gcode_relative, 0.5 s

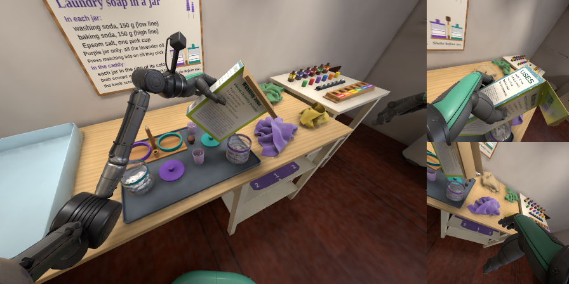R 397 -391 282, 0 1 -100, 97 25 0, 96, tips 15 -12 123, 21 106 124, 4 106 125, -13 107 122, -28 104 102. L 587 1 272, 5 -84 -54, -100 -5 -2, 49, tips 12 -13 124, 21 -77 125, 3 -77 125, -13 -76 121, -27 -76 109. Base. Head 3 37. Camera 143 4 497, 71 4 -70, 5 -100 -1

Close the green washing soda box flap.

T2 G91 G1 X-4.6 Y-4.3 Z-9.6 A-3.9 B1.2 C1.5 S33.6
T2 M100 (thumb) 1.5 0.0 0.0
T2 M100 (little) -0.6 0.9 0.0
